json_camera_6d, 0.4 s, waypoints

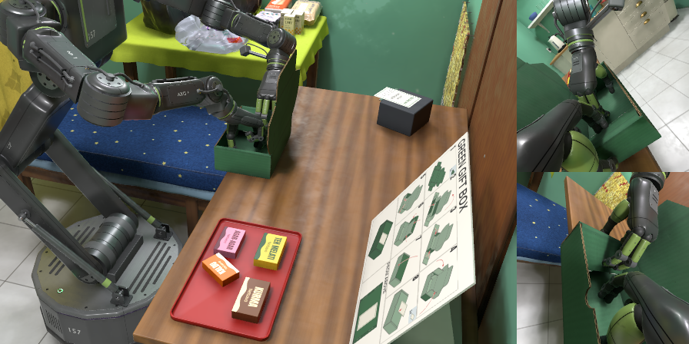R -30 -63 1492, 8 87 48, 82 -33 47, 55, tips 15 12 124, 24 82 125, 7 82 125, -10 40 66, -21 39 59. L 22 -144 1563, -1 90 45, 26 -43 87, 44, tips 15 -18 124, 24 -76 125, 6 -78 125, -10 -40 66, -22 -39 60. Base. Camera 1615, 2 -82 -57
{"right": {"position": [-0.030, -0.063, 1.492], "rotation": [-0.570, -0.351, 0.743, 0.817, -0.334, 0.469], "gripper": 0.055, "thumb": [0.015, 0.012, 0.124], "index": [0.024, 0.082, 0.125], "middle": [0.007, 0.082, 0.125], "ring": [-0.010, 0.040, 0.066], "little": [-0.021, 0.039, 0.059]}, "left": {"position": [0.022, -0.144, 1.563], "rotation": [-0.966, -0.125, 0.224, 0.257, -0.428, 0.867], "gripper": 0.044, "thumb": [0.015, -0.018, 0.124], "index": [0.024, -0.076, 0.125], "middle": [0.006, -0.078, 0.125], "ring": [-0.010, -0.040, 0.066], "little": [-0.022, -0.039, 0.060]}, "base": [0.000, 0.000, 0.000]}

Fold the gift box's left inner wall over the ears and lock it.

{"right": {"position": [-0.037, -0.045, 1.500], "rotation": [-0.569, -0.353, 0.742, 0.820, -0.314, 0.479], "gripper": 0.062, "thumb": [0.020, 0.005, 0.124], "index": [0.026, 0.084, 0.126], "middle": [0.006, 0.082, 0.125], "ring": [-0.010, 0.041, 0.065], "little": [-0.021, 0.039, 0.059]}, "left": {"position": [0.018, -0.137, 1.566], "rotation": [-0.946, 0.116, 0.304, 0.203, -0.521, 0.829], "gripper": 0.041, "thumb": [0.015, -0.019, 0.125], "index": [0.024, -0.075, 0.126], "middle": [0.006, -0.074, 0.125], "ring": [-0.010, -0.040, 0.066], "little": [-0.021, -0.039, 0.060]}, "base": [0.000, 0.000, 0.000]}
